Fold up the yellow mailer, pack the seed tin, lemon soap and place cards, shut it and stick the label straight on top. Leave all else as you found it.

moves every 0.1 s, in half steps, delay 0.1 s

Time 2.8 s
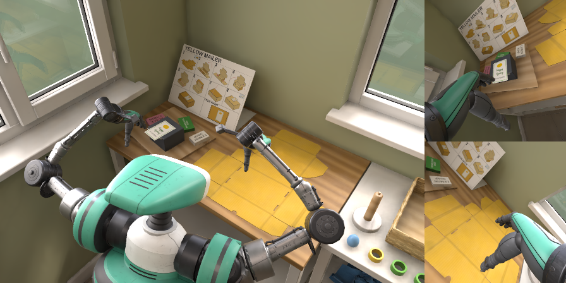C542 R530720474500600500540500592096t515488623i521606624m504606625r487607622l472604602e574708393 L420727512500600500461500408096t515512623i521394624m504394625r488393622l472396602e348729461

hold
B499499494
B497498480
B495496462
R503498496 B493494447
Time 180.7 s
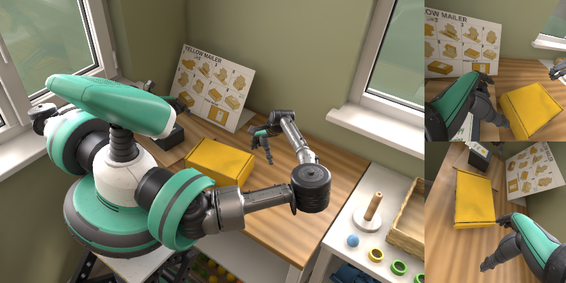C542 R541728486509598481457521588096t515487623i521606624m504606625r487607622l472604602e556666391 L462727536559565451443490418061t515507624i515405625m506456574r490460566l479461559e347693495

L472486498475486499500t500488500i500514500e482456491
R502500499 L473484500476486501500t500488500i500512500e483508479
L460482500470482502500t500488500i500512500
L444476503461476501500t500489500i500509500
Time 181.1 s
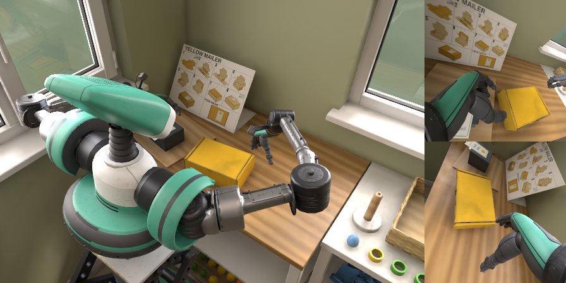C542 R542728486509598481458521588096t515487623i521606624m504606625r487607622l472604602e556666391 L455723536565554447453474416037t515491624i515422625m506456574r490460566l479461559e342684493

L435478503453470501500t500490500i500504500
L432488502452468501500t500491500i500503500
L436504500451466504500t500496499i500507499m500500499
L442520500452466506500t501483496i502523494m500500497r500500498l500499498
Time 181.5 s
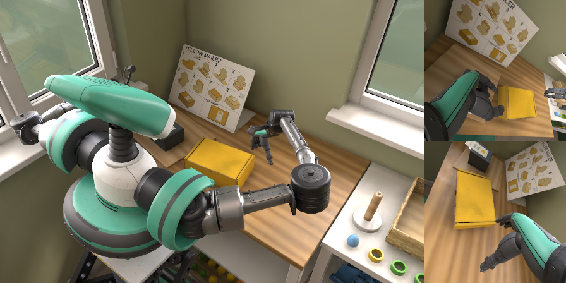C542 R541728486509598481458521588096t515487623i521606624m504606625r487607622l472604602e556666391 L443719537576538447470449420020t515478624i515430625m506456574r490460566l479461559e338696483

L444536499453464505500t500498500i499500500m501500500r500500501l501500500
L445546498453464505500t501488498i501508498m501500500r500500499l500500499e485514456
L445550498454462507500t499506502i498488503m500500502r500500501l500500501
L447548497457462508500
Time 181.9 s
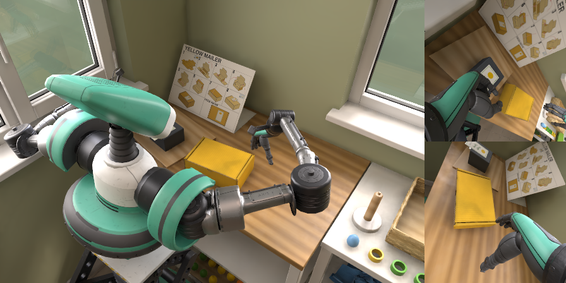C542 R541728486509598481457521588096t515487623i521606624m504606625r487607622l472604602e556666391 L432725537588524458491424436007t516469623i516439624m507456573r490460566l479461559e335702473

L450550498457460508500i499491502
L452550497457460508500
L459550498458460510500
L467552496461458510500
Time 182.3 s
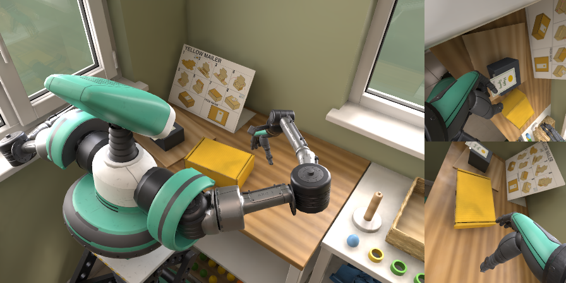C542 R541728486509598481458521588096t515487623i521606624m504606625r487607622l472604602e556666391 L421735537596519478510408462015t515474624i515432626m506456574r490460566l478461559e332703465

L482556495461458510500
L496560495461456510500
L501546497471466510500e496484511
hold
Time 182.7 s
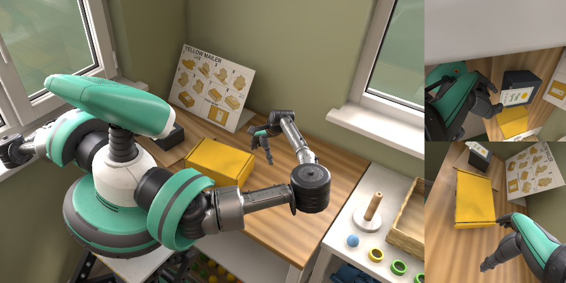C542 R541728486509598481458521588096t515487623i521606624m504606625r487607622l472604602e556666391 L417746537597523502523403494015t515474624i515432626m506456574r490460566l478461559e331702462

L500504500496496502500
hold
hold
L526500498
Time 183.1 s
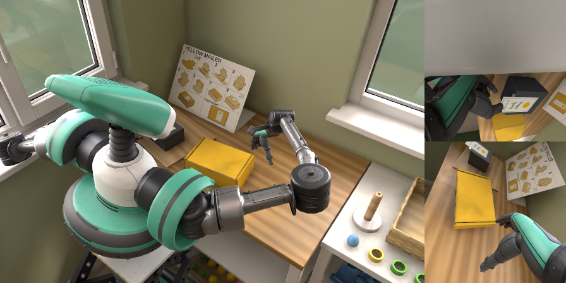C542 R541728486509598481458521588096t515487623i521606624m504606625r487607622l472604602e556666391 L417749537596525508525403502015t515474624i515432626m506456574r490460566l478461559e331700463

L550502498501498502500
L555500500
L540496500t500496500i500503500
L521496501t500494500i500506500
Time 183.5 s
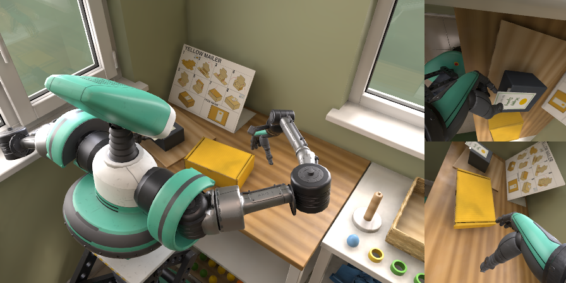C542 R542728486509598481458521588096t515487623i521606624m504606625r487607622l472604602e556666391 L426750537596526509526403502015t515474624i515432626m506456574r490460566l478461559e332699468

Lt500494500
Lt500495500i500506500
Lt500495500i500506500
Lt500495500i501506500
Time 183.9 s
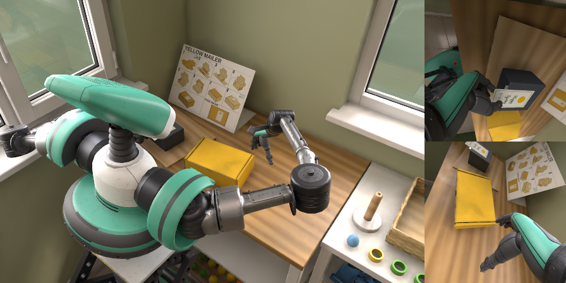C542 R541728486510598481458521588096t515487623i521606624m504606625r487607622l472604602e556666391 L427749537596526509526403502005t515467625i515439626m506456574r490460566l478461559e332698470

Lt500495500i501506500
Lt500495500i501506500
Lt500495500i501506500
Lt500495500
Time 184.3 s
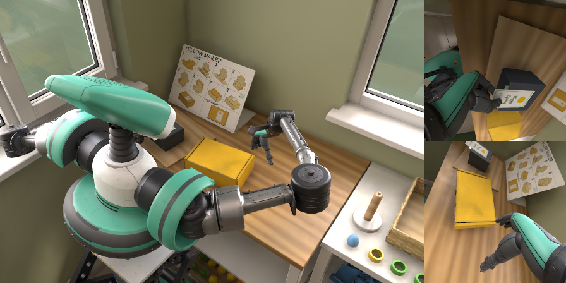C542 R541728486509598481458521588096t515487623i521606624m504606625r487607622l472604602e556666391 L427749537596526509526403502000t515461625i516446626m506456574r490460566l478461559e332698470

L502498499t501488496i502514495m500500499r500500499
L500490500t504472486i506530485m500500497r500500497l501500498
L504478498498500501500t506459474i509542471
L520458486495498503500t506459473i510542470m500500497r500500497l501500497
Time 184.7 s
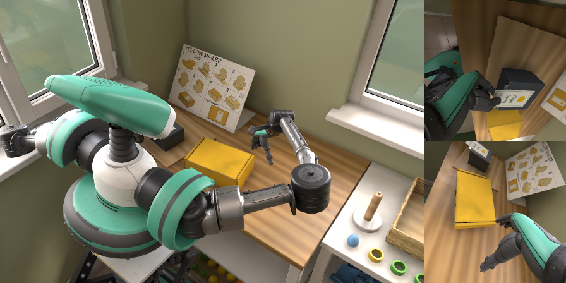C542 R541728486509598481458521588096t515487623i521606624m504606625r487607622l472604602e556666391 L427748537596526509526403502000t515459624i517449625m506456572r490460564l479461558e332698470

L541440471490496507500t506459474i510542470m500500497r500500497
L567444454487492511500m500500497l500500498
L581460447486490513500t507461475m500500497r500500497l500500498e517450565
L564478458489492510500m500500497l500500498
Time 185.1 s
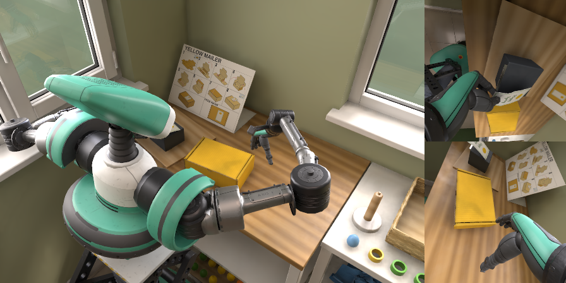C542 R541728486510598481458521588096t515487623i521606624m504606625r487607622l472604602e556666391 L437738531594532511531405510000t514457623i517449625m506456569r490460561l479461555e333695475

L535490476
L517496489496500502500m500500497r500499497l500499498
L513496491496500502500
L513496491
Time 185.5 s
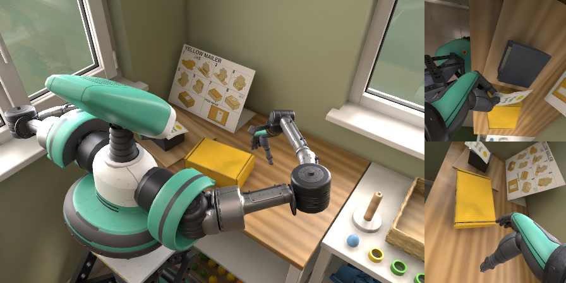C542 R541728486510598481458521588096t515487623i521606624m504606625r487607622l472604602e556666391 L445736527593536512534407514000t514457623i517449625m506456565r490459558l479460553e336688483

L514496488498498501500m500499498r500499499l500499498
L514496488498498501500
L512496492498498501500
L503498496499496503500r499499499l500499500e505532496
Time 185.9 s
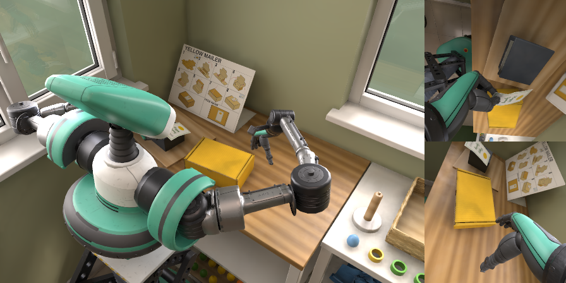C542 R541728486509598481458521588096t515487623i521606624m504606625r487607622l472604602e556666391 L448735525592537513535408516000t514457623i517449625m506455563r490458557l478459551e337686486

L506498495499496503500e511578486
L518494491e526616481
L519496489498500501500e545634474
L522494489e566642467
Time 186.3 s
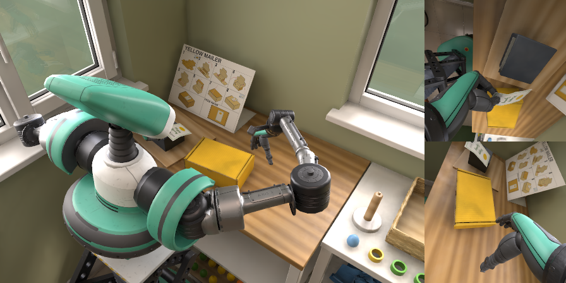C542 R541728486510598481458521588096t515487623i521606624m504606625r487607622l472604602e556666391 L450735523591538514535408518000t514457623i517449625m506455563r490458556l478458551e340698484

L535494481498498501500e595646467
L550492471498496501500e631644463
L560490464499494503500e649626458
R495500509500496500500 L570492457499492503500e656600450
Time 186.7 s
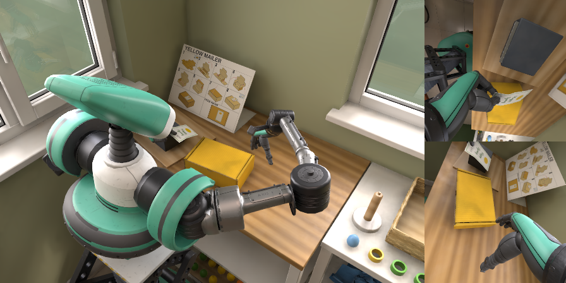C542 R541728486510598481458521588096t515487623i521606624m504606625r487607622l472604602e556666391 L458734518591539514536409520000t514457623i517449625m506455563r490458556l478458551e358727478

R482502527500490500500 L585498447500490500500e656578437
R469504542500486500500 L599504438503486496500e645558420
R467502550500484500500 L604506435505484493500e623538406
R467502550500482500500 L603508434508480489500t509462476i510543469r500499500e599522393
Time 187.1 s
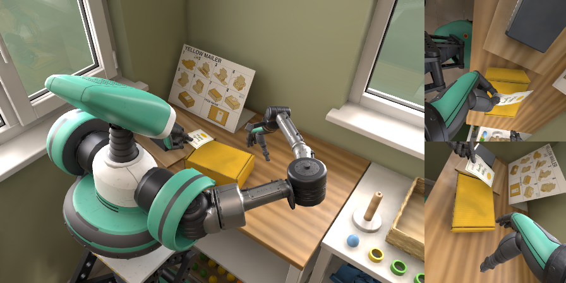C542 R537729492511598482451521585096t515487623i521606624m504606625r487607622l472604602e555666396 L476733507590538521534408521000t514457623i517449625m506455563r490458556l478458551e389744465

R466502548500482500500 L603510434509478487500e580510381
R470502539500486500500 L584510443509480487500e556500392
R484500521 L545504469e526496436
Le505498478
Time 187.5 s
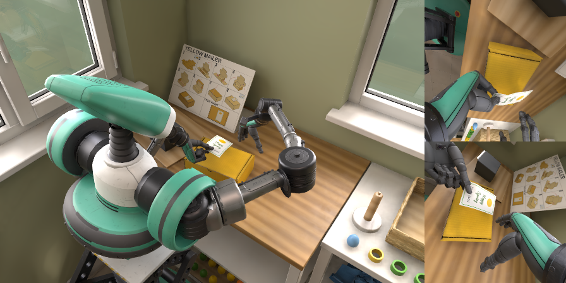C542 R531729500512598482442522579096t515487623i521606624m504606625r487607622l472604602e551667408 L495734496590529534523405519000t514457623i517449625m506455563r490457556l478458551e407747444

L498502501
R500500500
hold
R501498502 L499502503 B499499500
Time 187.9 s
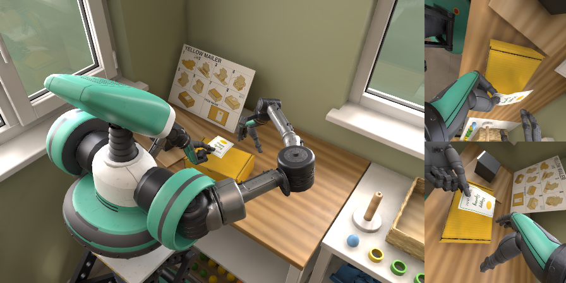C542 R531729501513598483442521579096t515487623i521606624m504606625r487607622l472604602e551667408 L496734495589528535523405519000t514457623i517449625m506455563r490457556l478458551e408746441

R499498507 L497500508 B498497500
R496498511 L495500512 B497495500
R494500514 L494498514 B496493500
R492500520 L494500519 B494491500
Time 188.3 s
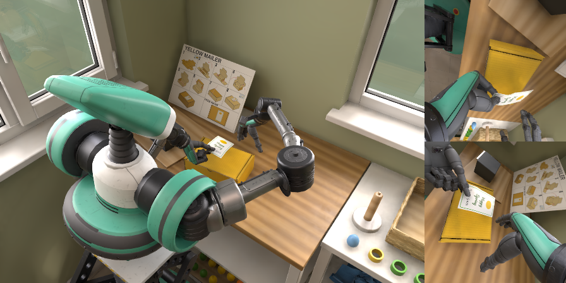C542 R531729501513598482442522579096t515487623i521606624m504606625r487607622l472604602e551668408 L495735496589528535523405519000t514457623i517449625m506455563r490457556l478458551e408746440

R492500524 L492498524 B493490499
R491498527 L488498526 B492489499
R490498529 L487498529 B492487500
R488498530e482498531 L488500530 B491486500
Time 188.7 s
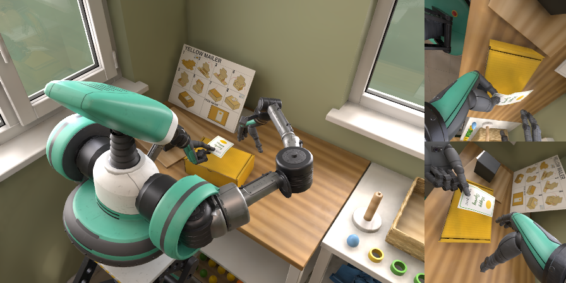C542 R531729501512598482442521579096t515487623i521606624m504606625r487607622l472604602e550668408 L495734496590528534523405519000t514457623i517449625m506455563r490457556l478458551e410746438

R490500529e481496529 L491500531502498499500 B491486500
R493500530 L490500529 B491486499
R488498530502500499500 L488498530 B492487500
R490498529 L490498529 B492488500
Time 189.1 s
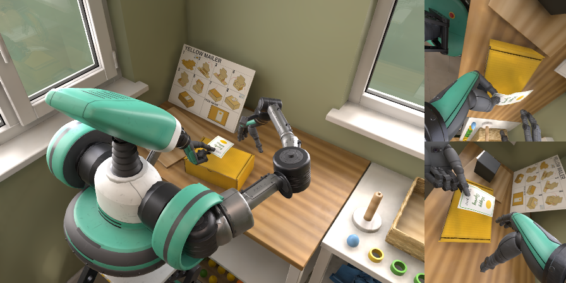C542 R531729501512598482443521579096t515487623i521606624m504606625r487607622l472604602e548668408 L496735495589528535522404519000t514457623i517449625m506455563r490457556l478458551e413747434

R491500527 L491498527 B492489500
R491500522 L491500522e497500517 B493489499
R493500517 L493500517 B495491500
R495500513 L495500513 B496494500
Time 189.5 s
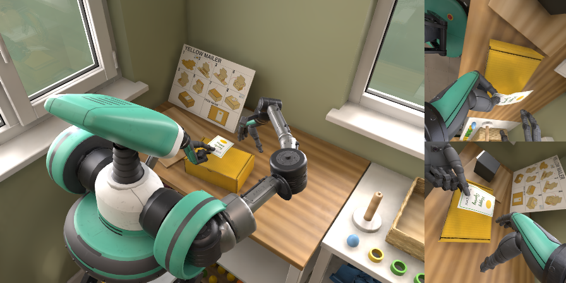C542 R531729500512598483443521579096t515487623i521606624m504606625r487607622l472604602e546669408 L496734495590528535522404519000t514457623i517449625m506455563r490457556l478458551e415746432

R498500510 L496500511 B497496500
R496500506
hold
Lt510462476
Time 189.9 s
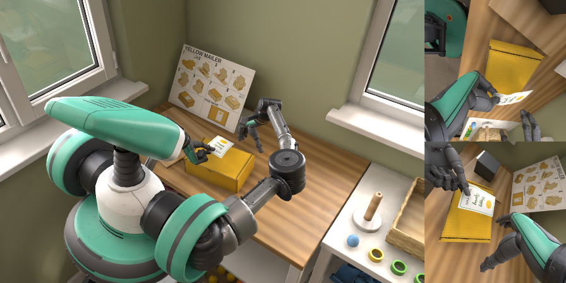C542 R531729501512598483443521579096t515487623i521606624m504606625r487607622l472604602e546670408 L496734495589528535522404519000t514457623i517449625m506455563r490457556l478458551e416746432

hold
hold
R453514501 L506516504478496491500e494500514
R414526502 L512532507459494485500e489500523
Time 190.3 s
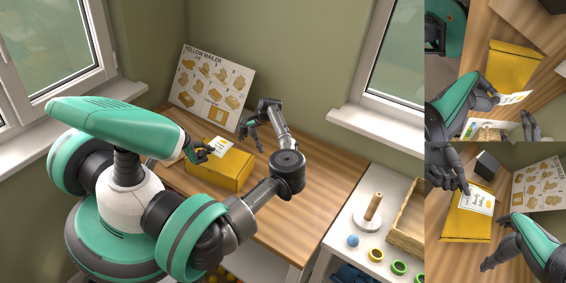C542 R531729501512598483443521579096t515487623i521606624m504606625r487607622l472604602e546670408 L496735495590528535522404520000t514457623i517449625m506455563r490457556l478458551e416746432

R423524502 L509538509465494488500e484500517
R466512503 L503530505e482502504
R487528504 L499518498e486502498
R487554506 L501506497e493502499
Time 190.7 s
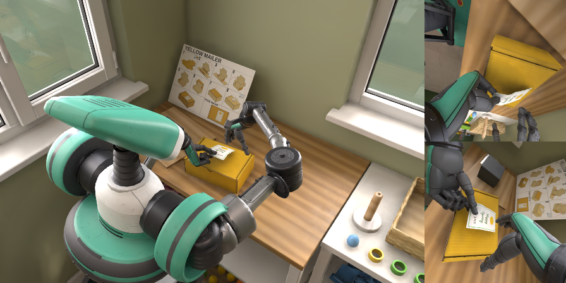C542 R519734501513598483443521579096t515487623i521606624m504606625r487607622l472604602e544670409 L497742497590528533515409538000t514457623i517449625m506455563r490457556l478458551e413746435

R489560505 L504500503e500500504
R495546503 L505500511499500498500t508470484i508535479e504498509
R500524500 L504500509t503489496i502513495
R501514497 Lt500501500i500499500
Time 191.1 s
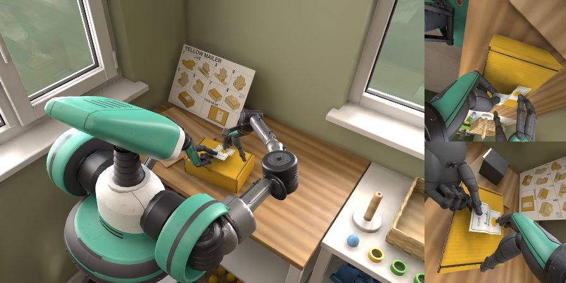C542 R517743503512598484443520579096t515487623i521606624m505605625r487607622l472604602e542675411 L498742498590528533514409539000t514457623i517449625m506455563r490457556l478458551e413746435

Lt500501500i500499500
Rm500502501 Lt500501500i500498500
Lt500502500i500498500
Rm500503501 Lt500505500i499494500m500500502r500501501l500501501
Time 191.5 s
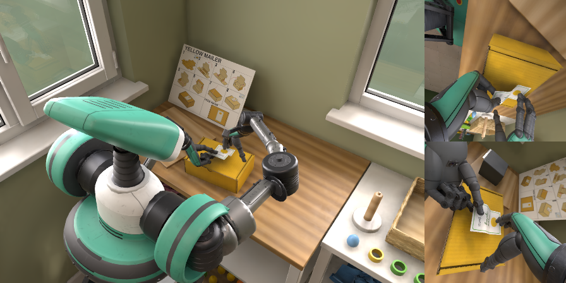C542 R517743503512598485443519580096t515487623i521606624m504605625r487607622l472604602e542675411 L498742497590528533514409538000t514460624i517447626m506455563r490457556l478458551e413746436

Lt501511500i499487499r500500503l500500503
Lt501511500i498485498m500501507r500502505l500501504
Rm499504501 Li498487498m500501504r500501503l501502506
Li498492499m500501507r500503504
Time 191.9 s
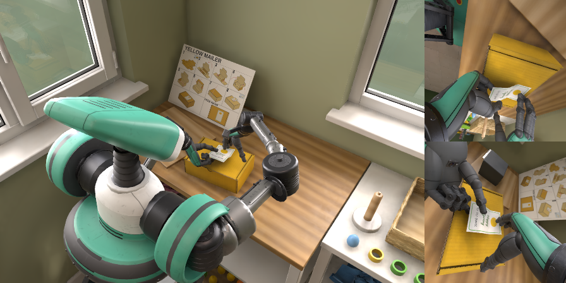C542 R517743503512598485443519580096t515487623i521606624m504605625r487607622l472604602e542675411 L498742497590528533514409538010t515470624i515434624m506456568r490458560l478459554e413746436

Li499496500m500500505r500502504l500500502
Rm499505500 Li500499501l500500502
Li500501501m500500502r500500502
Rm499506500 Li500503502
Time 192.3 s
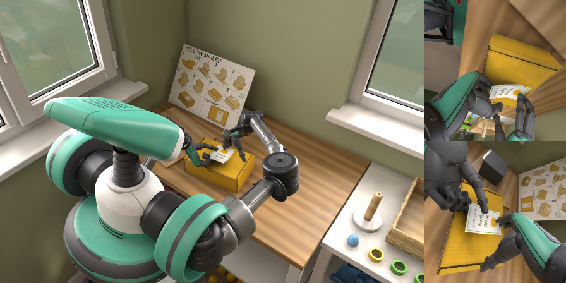C542 R517743503512598485442519580096t515487623i521606624m504605626r487607622l472604602e543675411 L498742497590528533514409538014t515472624i515429624m506457573r490461564l478460558e413746436

Li500504501m500500501r500499501l501501501
Li500504501r500499501
hold
Rm499506500 Li500502500
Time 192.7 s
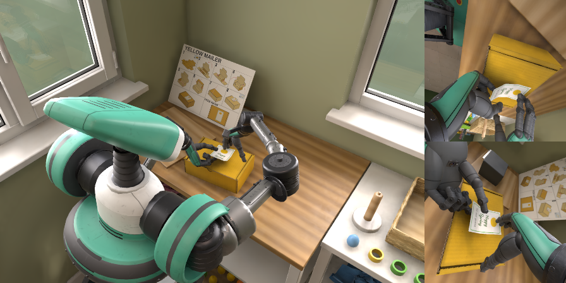C542 R517743503512598485442519580096t515487623i521606624m504605626r487607622l472604602e543675411 L498742497590528533514409538012t515472624i515433625m506457574r490460566l479461560e413746436

Rm499507500
hold
Li499501500
Rm499507499
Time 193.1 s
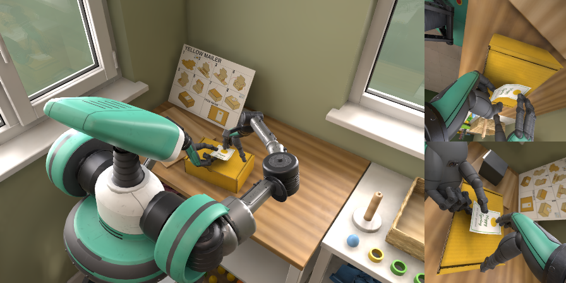C542 R517743502512598485442519580096t515487623i521606624m504606626r487607622l472604602e543675411 L498742497590528533514409538011t515472624i515435625m506457574r490460566l479461560e413746436

hold
hold
Li499499500
Rm499507499
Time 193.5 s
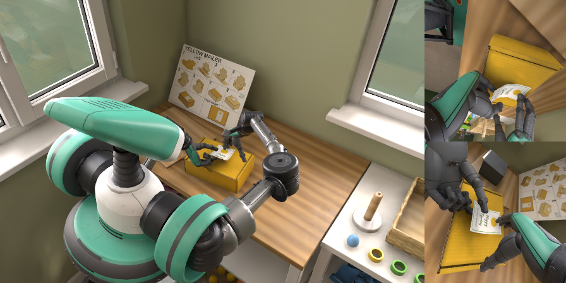C542 R517743502512598485442519580096t515487623i521606624m504606626r487607622l472604602e543675411 L498742497590528533514409538011t515472624i515436625m506457574r490460566l479461560e413746436

hold
Rm499508499
hold
hold
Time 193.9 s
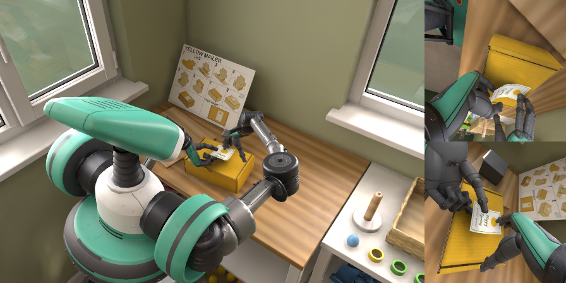C542 R517743502512598485442519580096t515487623i521606624m504606625r487607622l472604602e543675411 L498742497590528533514409538011t515472624i515435625m506457574r490460566l479461560e413746436

Li500499500
hold
L502502504
hold
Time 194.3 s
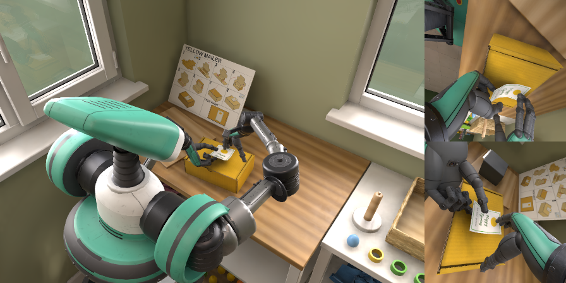C542 R517743502512598485442519580096t515487623i521606624m504606625r487607622l472604602e543675411 L498742497590528533514409538011t515472624i515435625m506457574r490460566l479461560e413746436

Li499499500
Rm499508499
hold
hold
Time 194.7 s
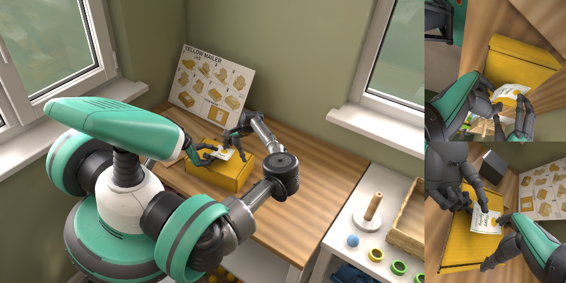C542 R517743502512598485442519580096t515487623i521606624m504606625r487607622l472604602e543675411 L498742498590528533514409538011t515472624i515435625m506457574r490460566l479461560e413746436

L491498482
L474492466t500504501i500495501
L445480483501502502500t500509500i500490500
R500512496m499509499 L421468517501504502500t500514500i500486500
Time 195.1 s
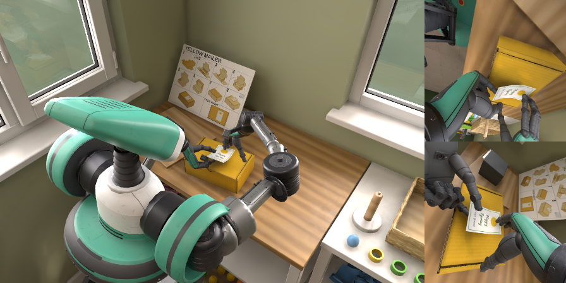C542 R517743502512598485442519580096t515487623i521606624m504606625r487607622l472604602e543675411 L495741493590528533514409538015t515474624i515432626m506457574r490460566l479461560e411747433

R503512479m499508499 L409464543502506504500t500517500i500484500e451496546
R504512458 L409464554502506504500t500518500i500483500e424488571
R497512444m501504500 L409466559504508503500t500518500i500483500e416480577
R486510440m503496501 L410464558504510503500t500518500i500483499e428476567
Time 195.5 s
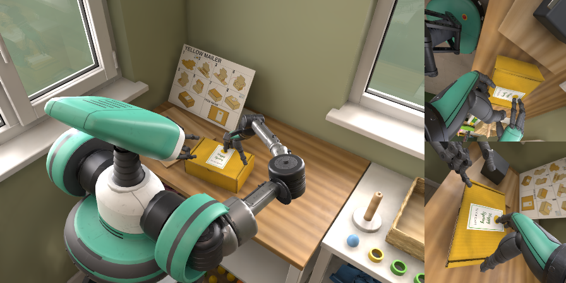C542 R518743498512598486443519580096t515487623i521606624m501618622r487607622l472604602e546674408 L477734501591529530517409537045t515494624i515411626m506457574r490460566l479461560e401746440

R478508442m504491503 L410466558504510504500t500515499i500486498e451476553
R475506445m504488503 L416468555504508504500e466478544
R472506447m503488503 L446480536
R468508453494498501500m503488503 L480492514
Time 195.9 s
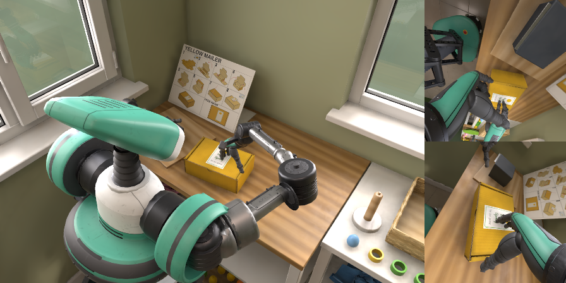C542 R513743487512598486443519580096t515487623i521606624m503613623r487607622l472604602e551671400 L459727512592530525521408533070t515511623i515395624m506457574r490460566l479461560e390742451

R454506483m502491502 L499498503t500501500
R447506515m502493502
R468506543e464504549
R503506556m501503501
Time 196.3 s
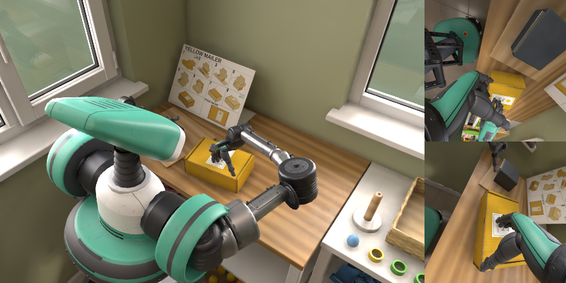C542 R505744486512598485442519579096t515488623i521606624m505598626r487607622l472604602e551670401 L458727513592531525522408533071t515512623i515395624m506457574r490460566l479461560e389741453

R528506562m500508500
R536506560m499509499
R540508558m499511499
R540504554498502496500m498511499
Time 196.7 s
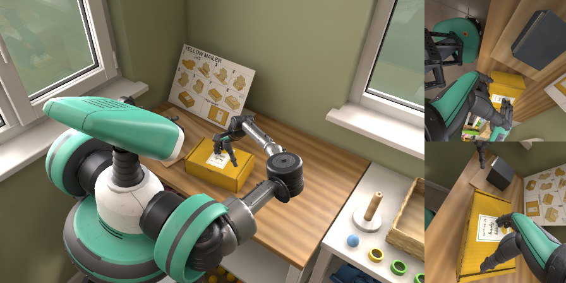C542 R509743498511598484442519579096t515487623i521606624m507600626r487607622l472604602e545673408 L458727513592531525521408533071t515512623i515395624m506457574r490460566l479461560e389741452

R532478533m498509499
R529448508499504498500m497508499e503474501
R542436472503514501500m498501500e540456458
R565446441508524503500m499497500e567454420
